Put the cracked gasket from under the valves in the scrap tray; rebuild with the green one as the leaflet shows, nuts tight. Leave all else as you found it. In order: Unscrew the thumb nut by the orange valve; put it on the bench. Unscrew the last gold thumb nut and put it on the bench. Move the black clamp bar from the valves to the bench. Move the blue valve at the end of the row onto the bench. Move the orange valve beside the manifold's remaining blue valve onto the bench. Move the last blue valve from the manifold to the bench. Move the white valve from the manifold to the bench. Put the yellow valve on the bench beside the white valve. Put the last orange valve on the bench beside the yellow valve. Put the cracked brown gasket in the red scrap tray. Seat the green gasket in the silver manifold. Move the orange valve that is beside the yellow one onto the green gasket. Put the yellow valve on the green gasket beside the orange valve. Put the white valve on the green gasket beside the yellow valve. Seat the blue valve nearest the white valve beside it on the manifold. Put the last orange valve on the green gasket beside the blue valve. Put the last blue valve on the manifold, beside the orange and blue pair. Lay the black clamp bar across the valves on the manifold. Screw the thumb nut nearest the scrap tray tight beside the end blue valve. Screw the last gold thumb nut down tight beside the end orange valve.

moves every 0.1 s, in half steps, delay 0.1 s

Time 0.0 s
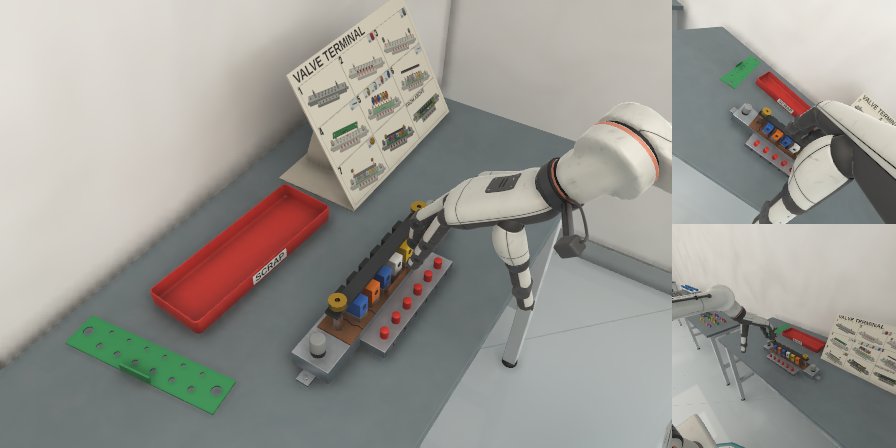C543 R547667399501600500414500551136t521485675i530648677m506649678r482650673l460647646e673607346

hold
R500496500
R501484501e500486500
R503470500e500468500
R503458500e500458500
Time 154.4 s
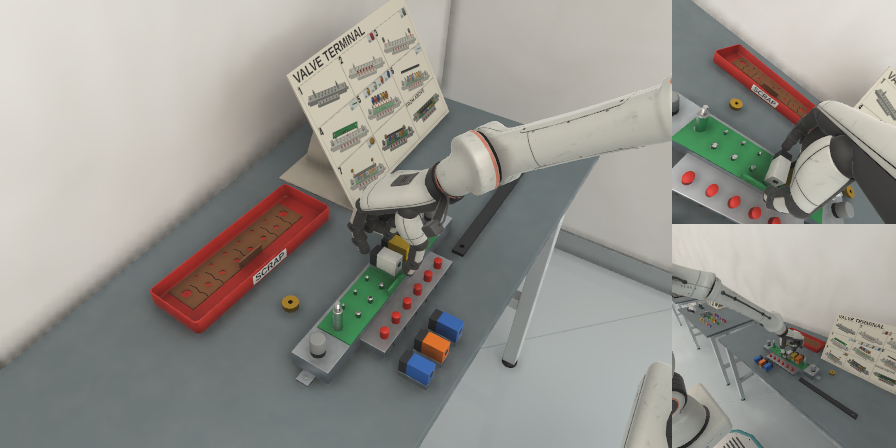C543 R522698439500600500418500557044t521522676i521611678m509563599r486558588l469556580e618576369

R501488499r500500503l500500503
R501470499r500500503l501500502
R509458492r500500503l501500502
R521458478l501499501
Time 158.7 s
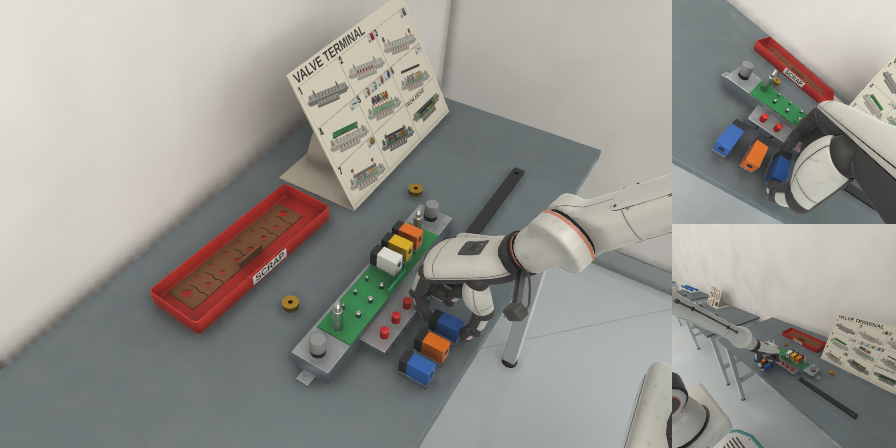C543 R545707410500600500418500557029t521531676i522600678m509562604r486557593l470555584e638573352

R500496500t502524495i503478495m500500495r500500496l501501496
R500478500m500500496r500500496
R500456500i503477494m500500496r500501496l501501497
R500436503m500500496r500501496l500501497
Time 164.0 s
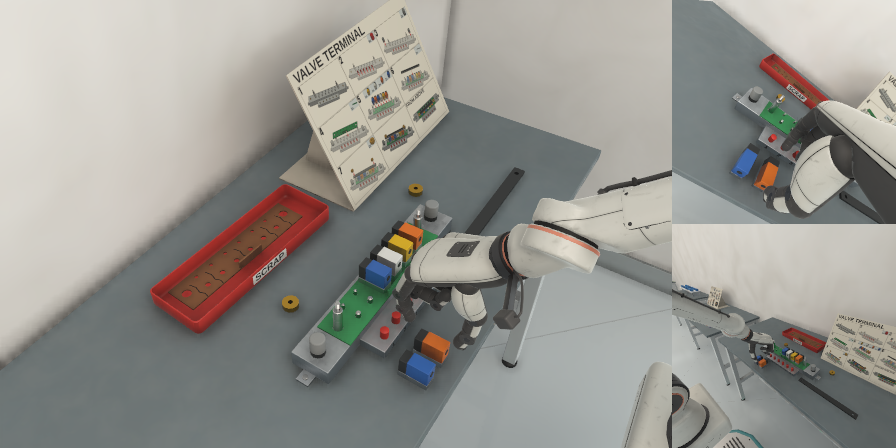C543 R538698400499600501418499557044t521522676i521611678m509562606r486557594l469555584e646574349

hold
hold
R500516500
R500534500
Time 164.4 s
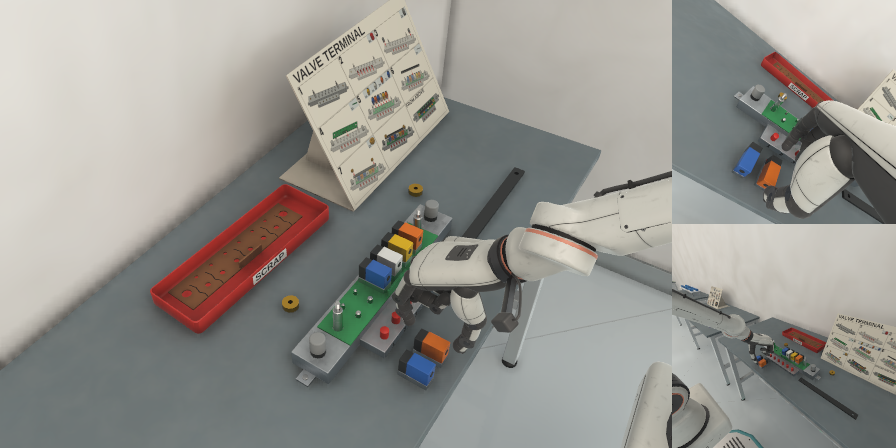C543 R538698400500600500418499557044t521522676i521611678m509562606r486557594l469555584e644574350

R501542499499500499500
R503534500
R503518500
hold
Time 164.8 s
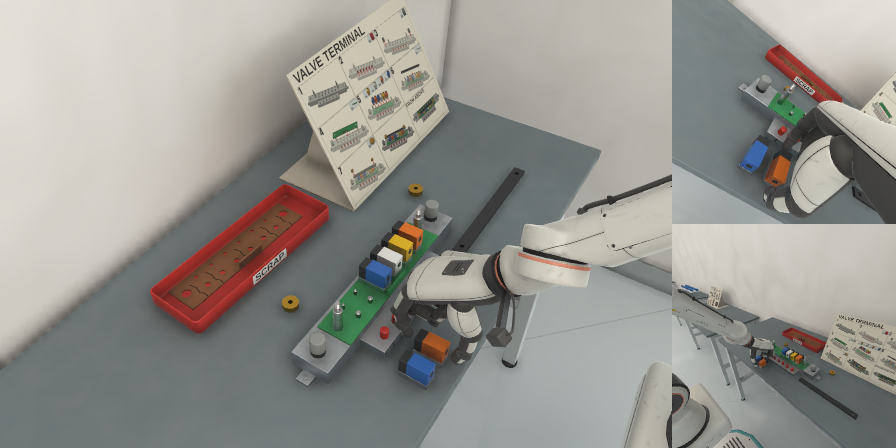C543 R538707400501600500418501557044t521522676i521611678m509562606r486557594l469555584e638573353

hold
hold
hold
Rt500506500i500495500
hold
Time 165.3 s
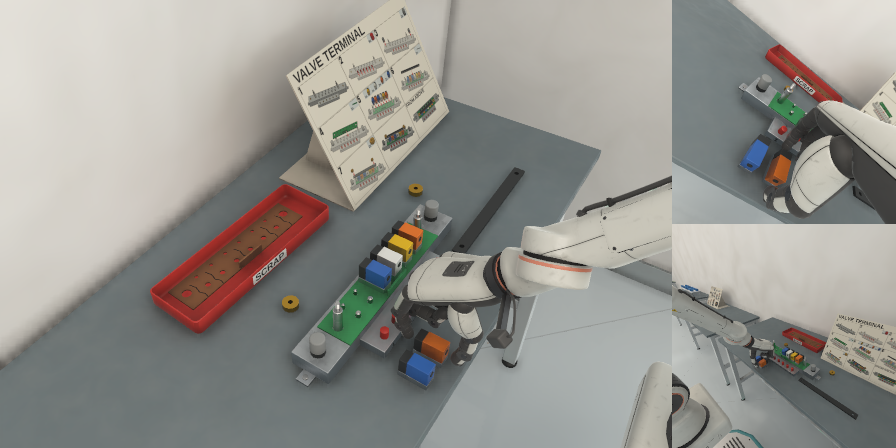C543 R538707400500600500418500557044t521522676i521611678m509562606r486557594l469555584e638573353

Ri500495500
Rt500505500i500495500
Rt500504500i500495500
Rt500504500i500495500
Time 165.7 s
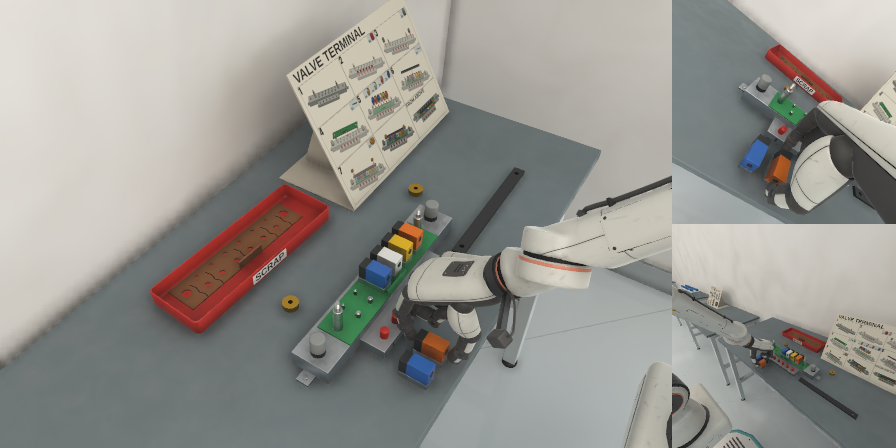C543 R538707400500600500418500557033t521529677i522604678m509562606r486557594l469555584e638573353

Rt500504500i500495500
Rt500504500i499500500
Rt500504499i500495499m500500499
Rt501513497i501486497m500500496r500501496l501501497
Rt502521495i503477494m500499495r500500496l501501496
Rt502522495i503477494m500500495r500500496
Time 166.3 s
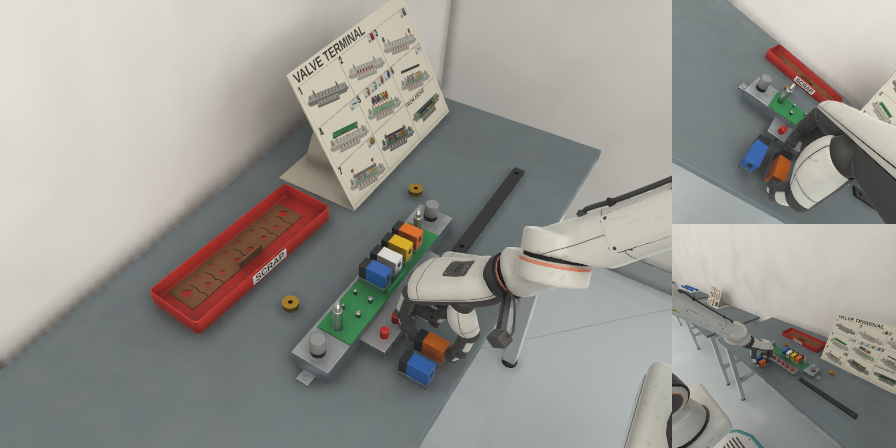C543 R538707400500600500418500557028t521532676i521601678m509562604r486557593l470556584e638573353

R501488501t502523495i503476494m500500495r500500496l501501496
R501470501m500500496r500500496
R499448501m500500496r500501496l501501497
R499434501m500500496r500501496l500501497
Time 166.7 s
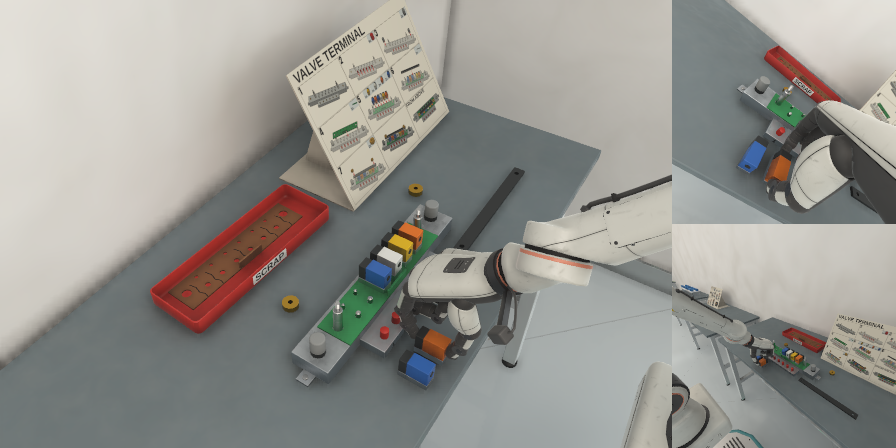C543 R538704400500600500418500557027t521532676i522600678m509562597r486557587l470557578e640573352

R485438514
R459454535m500500496r499501496l500501497
R435476557
R424488571i503478495m500501497r499501497l500501497
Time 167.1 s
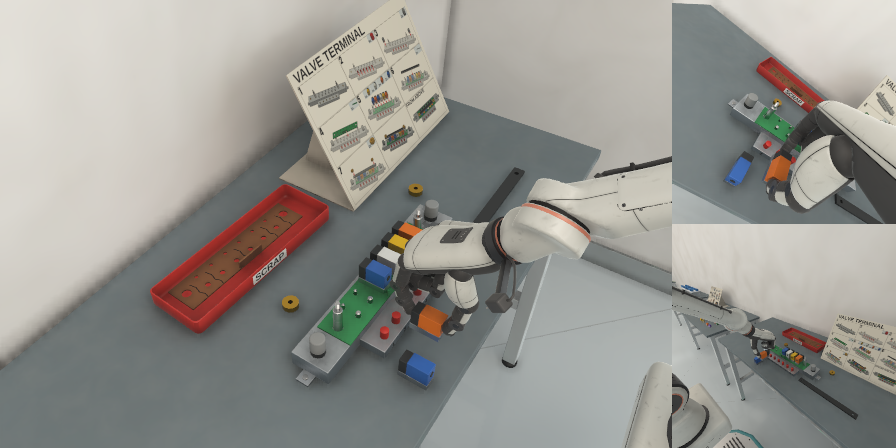C543 R534691404500600500418500557027t521532676i521599678m509562593r486558583l470558575e643574350

R422496572
R424498571m500502498r500502498
R440504558
R462514538
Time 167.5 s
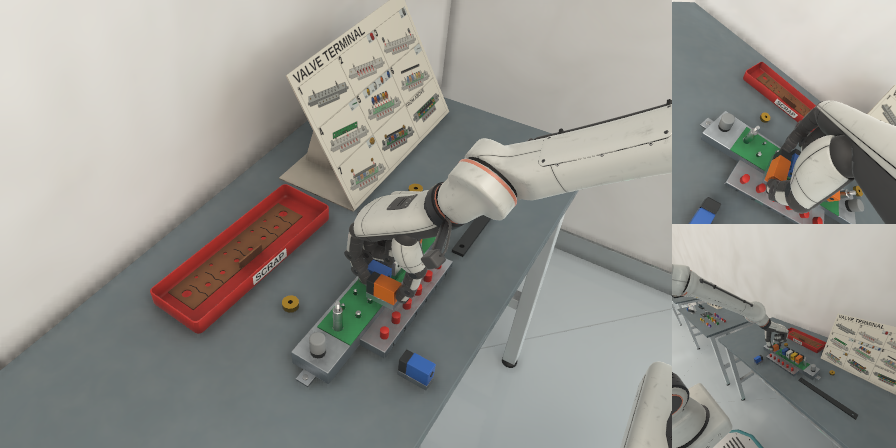C543 R517690418501600499418502557028t521533676i522600678m509563590r486559580l469559572e624574360

R484516521
R497508508
hold
hold
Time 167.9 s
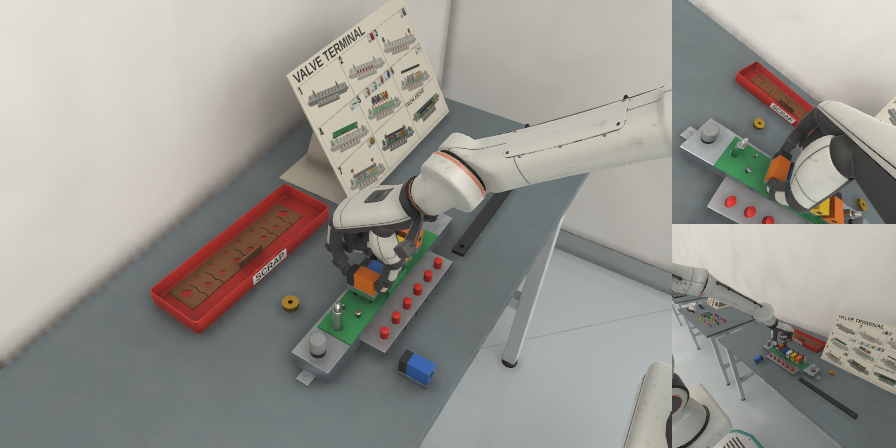C543 R511693424501600499418501557028t521533676i522600678m509564589r486560579l469559572e618576365

hold
R501498499501500501500
R501500499
R503504497
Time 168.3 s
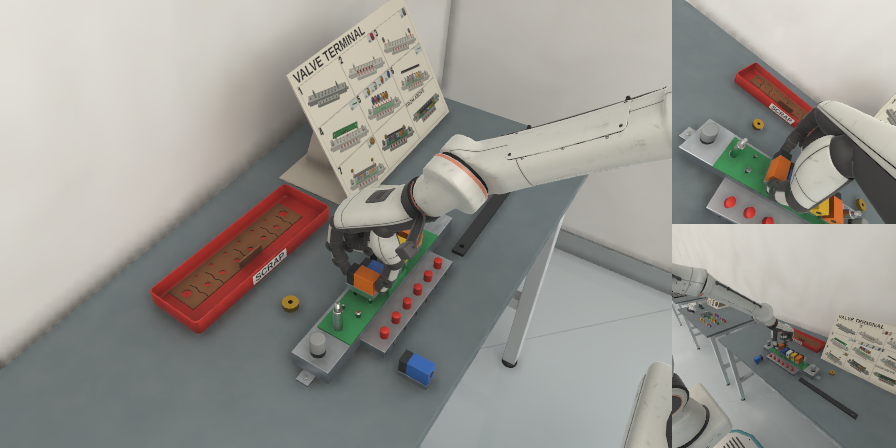C543 R511693424500600500418500557028t521533676i522600678m509564589r486560579l469559572e618576365

R501510499500502500500
R501514499
R501514499
R501514499
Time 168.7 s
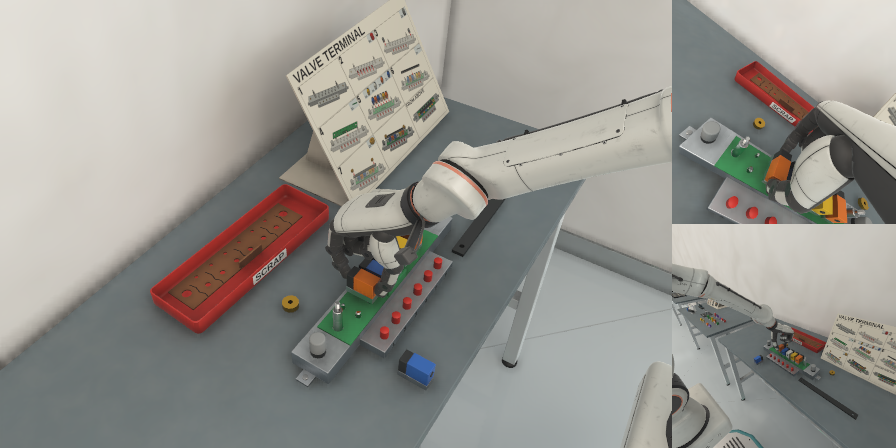C543 R511695424500600500418500558028t521533676i522600678m509564589r486560579l469559572e617576365

R501512499
R503506500
R503500500
hold
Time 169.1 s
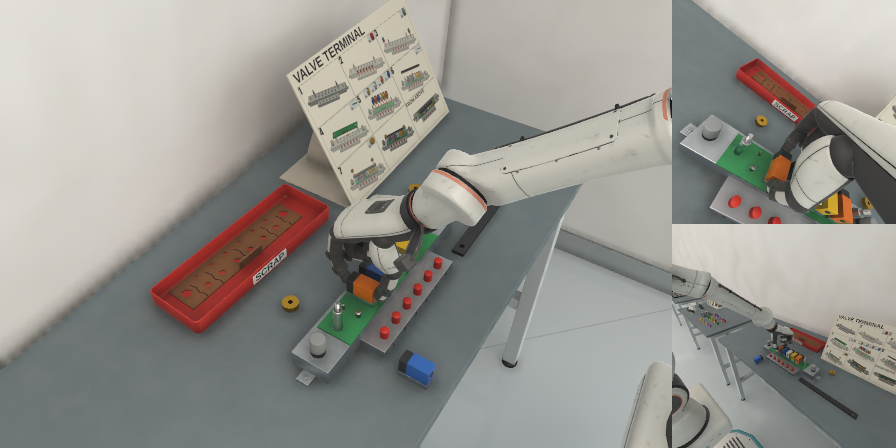C543 R511698424500600500418500557028t521533676i522600678m509564589r486560579l469559572e616576366

hold
Rt500512498i501488498
Rt500499500i500499500
Ri500501500
Rt500498500i500501500
Rt500498500i500502500
Rt500497500i500502500
Rt500492500i500509500m500498506r500500504l501498504
Rm500497510r500498505l500498504
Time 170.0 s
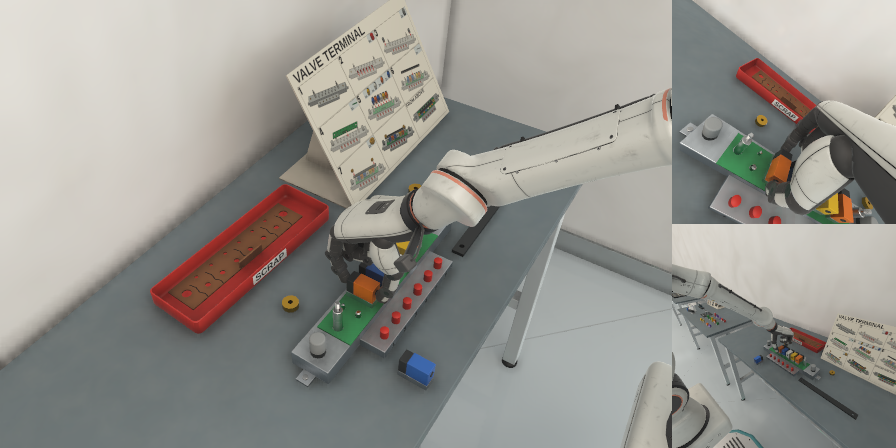C543 R511698423500600500418500558034t521529676i521604678m509564589r486560579l469559572e616576366

Ri500506500m500497511r500498510l501497508
Ri500501500m500500509r500498507l500499505
Rm500501506r500500505l500500504
Rt500499500r500500503l500500502
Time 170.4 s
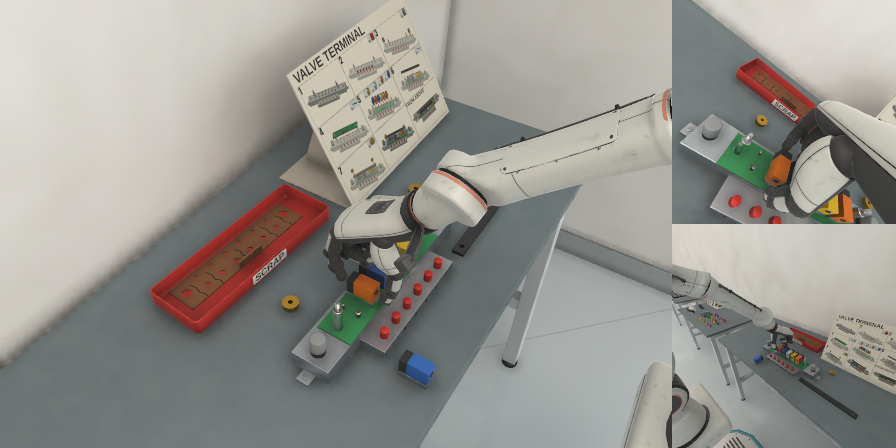C543 R511698423500600500418500558043t521523676i521611678m509561602r486558589l469556580e616576366

R501488499m500500502r500500503l501500502
R501470499l501500502
R507456490r500499502l501500502
R518458472l500499502
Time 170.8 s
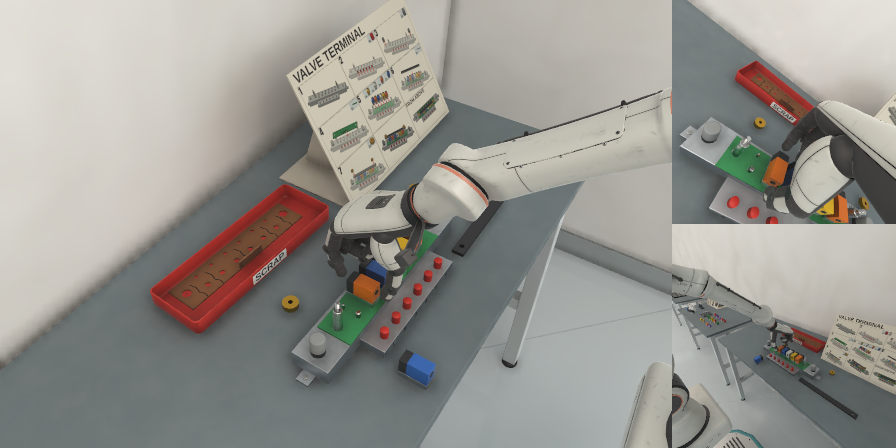C543 R511694423500600500418500558043t521522676i521611678m509562605r486558592l470556583e617576365

R532470449
R545486425
R552496414
R556502410
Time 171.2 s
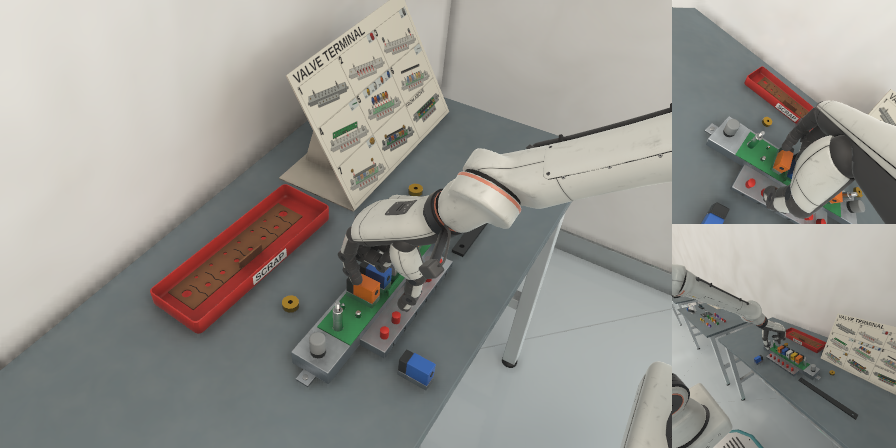C543 R519689411499600501418499558043t521522676i521611678m509562605r486557593l469555584e628574358

R553512413499498499500
R550526419
R538538438
R520544465
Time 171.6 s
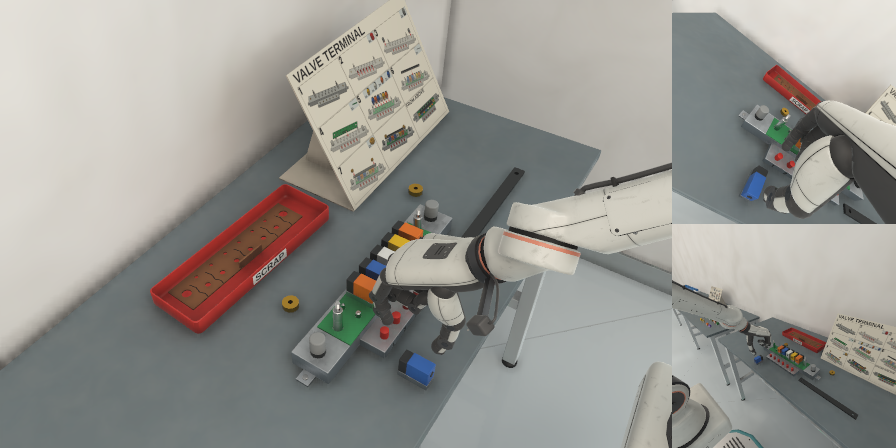C543 R530692393499600501418498557043t521522676i521611678m509562605r486557593l469555584e643574351

R506538486
R502520496
hold
hold
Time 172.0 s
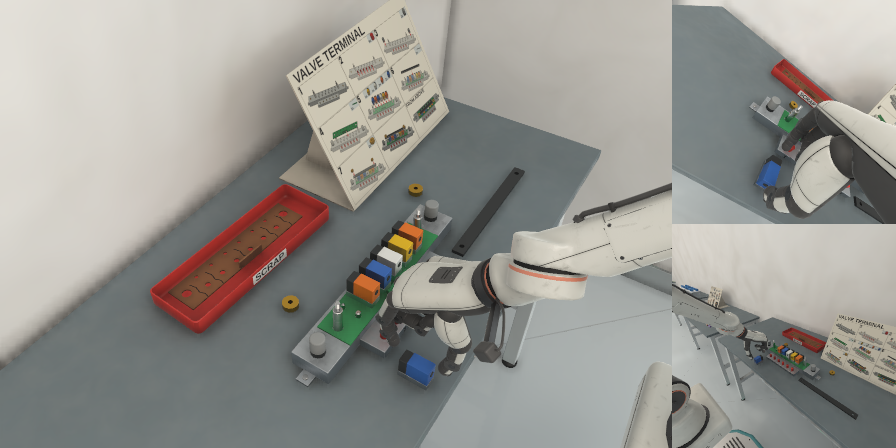C543 R531698390500600501418499557043t521522676i521611678m509562605r486557593l469555584e642573352

hold
R501518501500498500500
R500536503
R500542500499498499500
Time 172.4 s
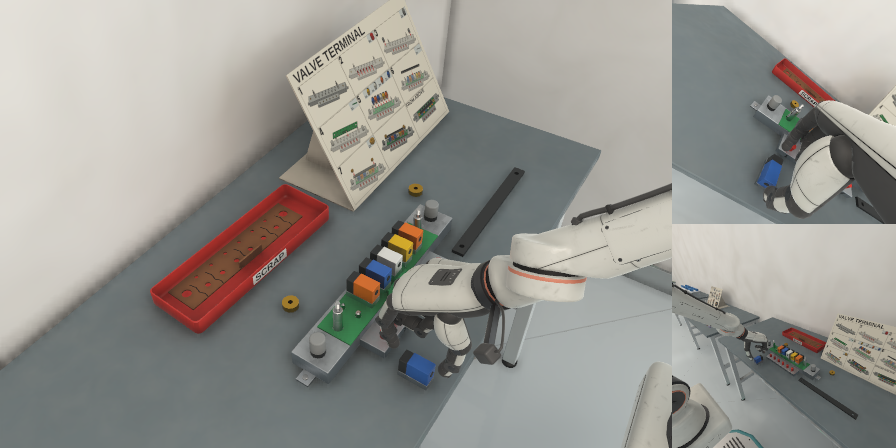C543 R531701390500600500417500556043t521522676i521611678m509562605r486557593l469555584e641573352

R501532499
R503516500
hold
R500498500
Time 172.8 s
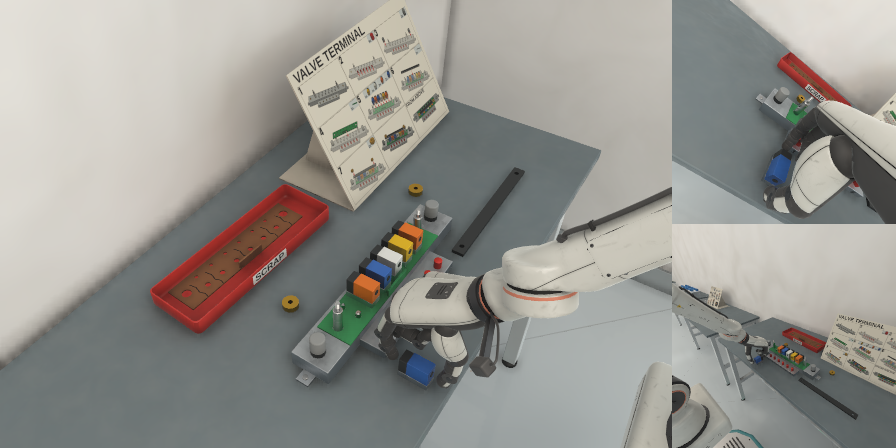C543 R531707390501600500417501556043t521522676i521611678m509562605r486557593l469555584e635573354

hold
hold
Rt500504500i500497500
Rt500506500i500495500
Ri500495500
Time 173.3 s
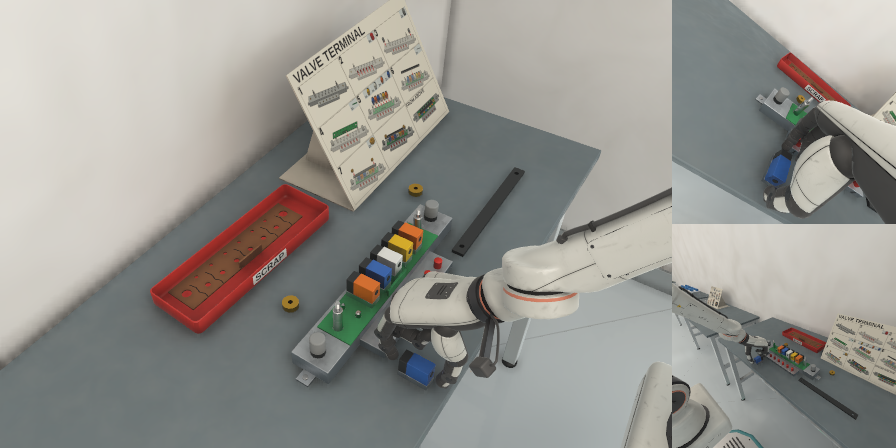C543 R531707390500600500417500556041t521523677i521609678m509562605r486557593l469555584e635573354

Rt500505500i500494500
Rt500504500i500494500
Rt500504500i500494500
Rt500504500i500494500
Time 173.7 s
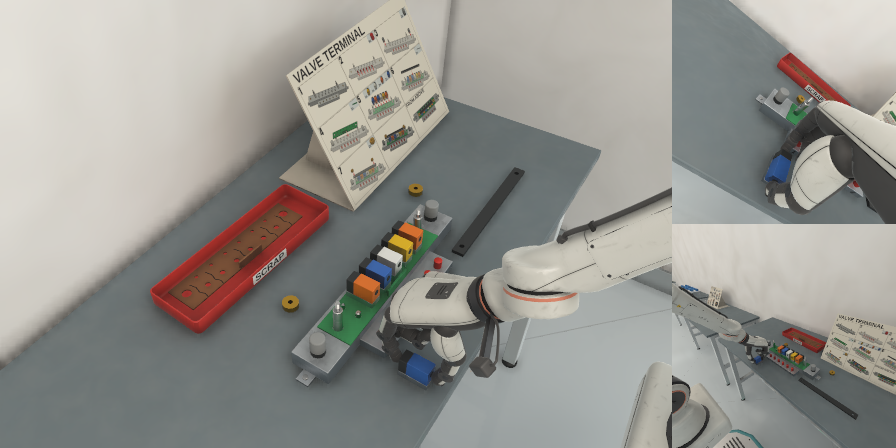C543 R531707390500600500417500556031t521530677i521602678m509562605r486557593l469555584e635573354

Rt500499500i500499500
Rt501508499i501491498m500500499r500500499l501500499
Rt501517497i502483496m500500496r500500496l501501496
R501496501t502525495i503476494m500499495
R501480501m500500495r500500496l501501496
R501458501t502525494i503476494m500500495r500500496l501501497
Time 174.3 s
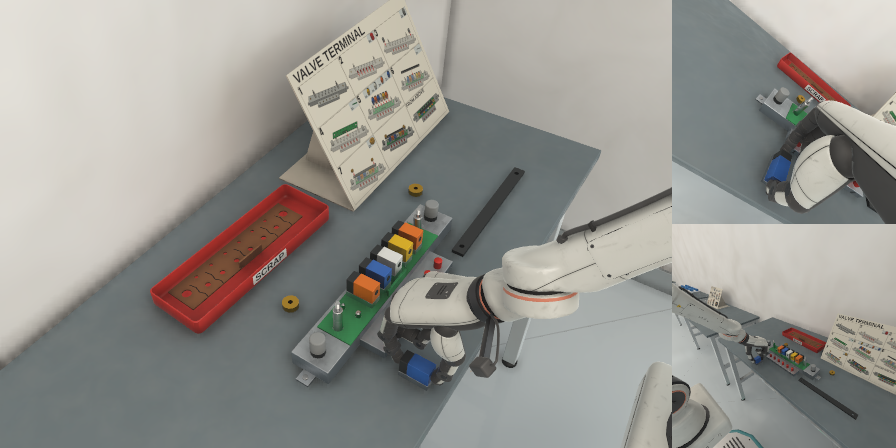C543 R531707390501600500417500556028t521532677i522599678m509561602r486557590l470556581e635573354

R500432503m500500496r500500496l501501497
R495416507m500500496r500501496l500501497
R476424525t502524494m500500496r500501496l500501497
R456442546m500500496r499501496l500501497
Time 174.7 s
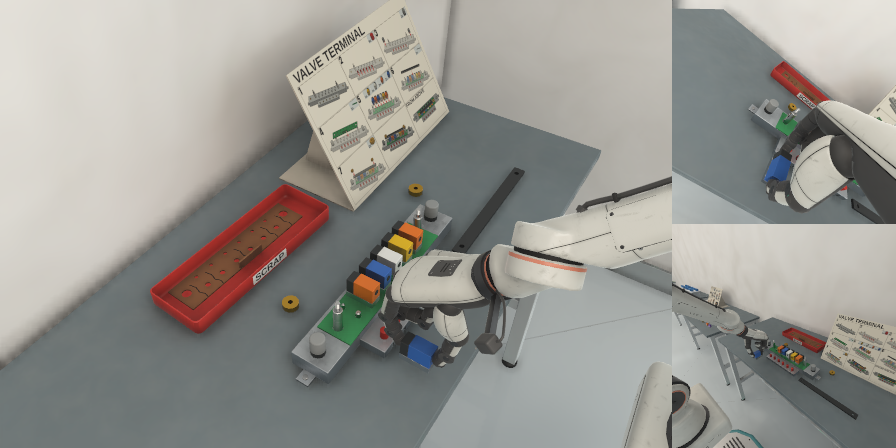C543 R531693391500600500417500556027t521532677i522599678m509561596r486557586l470557577e645574351

R438468565m500500496r499501496l500501497
R429486574500502500500
R429498576m500502498r500502498l500501498
R433502575
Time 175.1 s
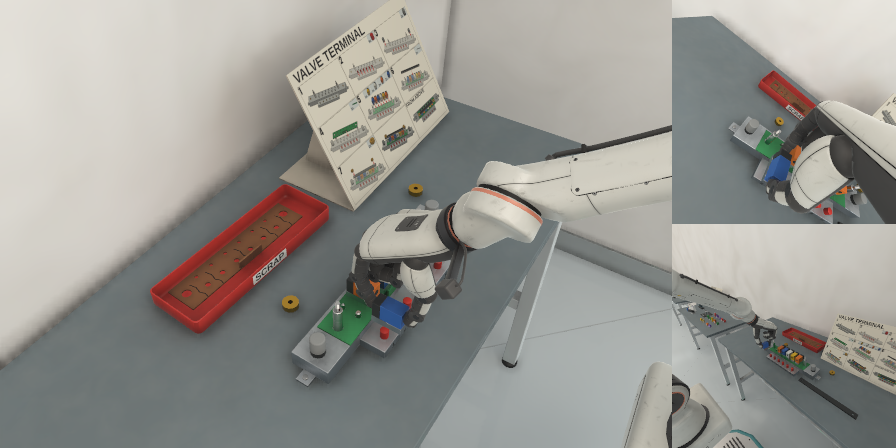C543 R519686403501600499417501556027t521532676i522599678m509562591r486558581l469559573e633573355

R451512556
R469520537503502503500m500501499r499502499
R485530519
R497534506
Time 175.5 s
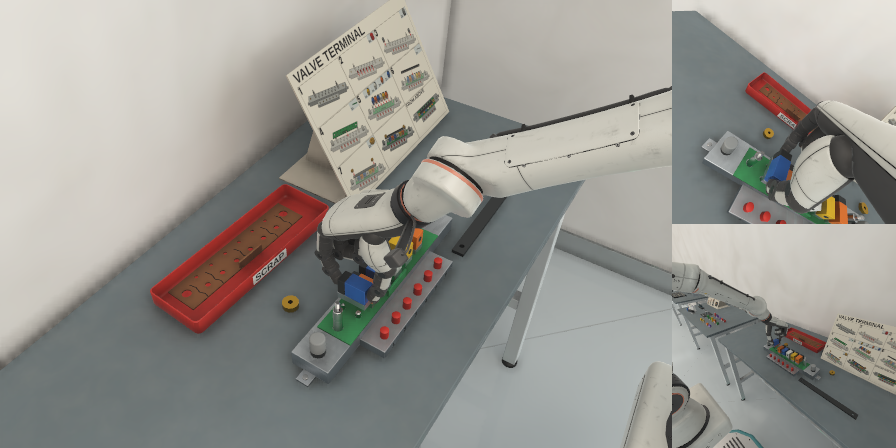C543 R507688415501600499418502557028t521532676i522599678m509564590r486560580l469560572e619575362

R503524500
hold
hold
hold
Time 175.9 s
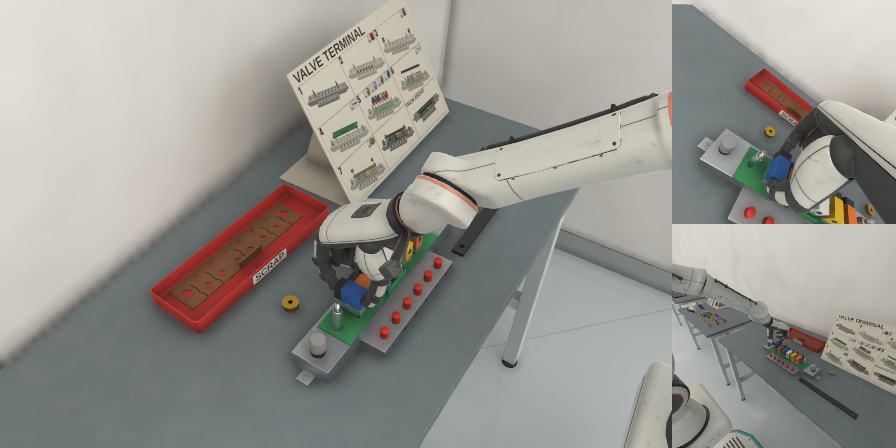C543 R506693416501600500418501557028t521532676i522599678m509564589r485561580l469560572e616576363

hold
hold
R501504499
R501510499500498500500
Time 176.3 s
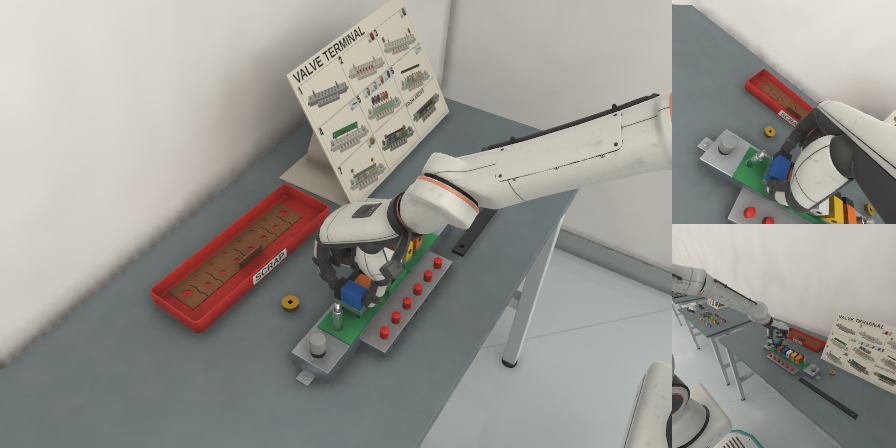C543 R506693416500600500418500557028t521532676i522599678m509564589r485561580l469560572e616576363

R501514499
R503514500
R503514500
R503512500
